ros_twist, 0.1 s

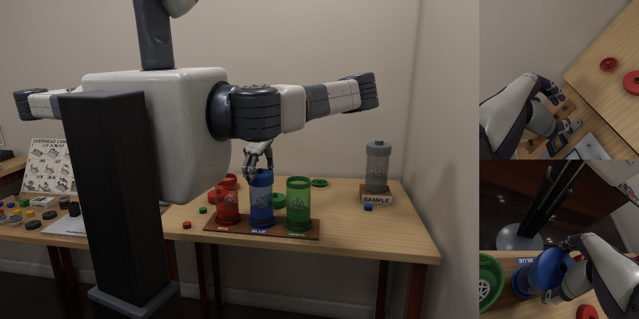R 413 -60 1009, 0 0 -100, -94 33 0, 81, tips 15 -2 125, 24 94 126, 6 94 125, -10 41 58, -21 41 52. L 465 390 1093, 1 0 -100, -100 0 -1, 32, tips 15 -24 124, 24 -70 125, 6 -70 125, -10 -40 66, -22 -39 60. Base. Camera -520 -517 1391, 83 47 -30, 48 -87 -5

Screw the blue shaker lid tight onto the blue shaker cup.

right_twist: {linear: {x: 0.002, y: -0.003, z: -0.003}, angular: {x: 0.00, y: -0.04, z: -1.96}}
right_gripper: {position: 0.067}
right_thumb: {thumb_x: 0.000, thumb_y: 0.000, thumb_z: 0.000}
right_index: {index_x: 0.000, index_y: 0.000, index_z: 0.000}
right_middle: {middle_x: 0.000, middle_y: 0.000, middle_z: 0.000}
right_ring: {ring_x: 0.000, ring_y: 0.000, ring_z: 0.000}
right_little: {little_x: 0.000, little_y: 0.000, little_z: 0.000}
left_twist: {linear: {x: 0.000, y: 0.000, z: 0.000}, angular: {x: 0.00, y: 0.00, z: 0.00}}
left_gripper: {position: 0.031}
left_thumb: {thumb_x: 0.000, thumb_y: 0.000, thumb_z: 0.000}
left_index: {index_x: 0.000, index_y: 0.000, index_z: 0.000}
left_middle: {middle_x: 0.000, middle_y: 0.000, middle_z: 0.000}
left_ring: {ring_x: 0.000, ring_y: 0.000, ring_z: 0.000}
left_little: {little_x: 0.000, little_y: 0.000, little_z: 0.000}
cmd_vel: {linear: {x: 0.000, y: 0.000}, angular: {z: 0.00}}
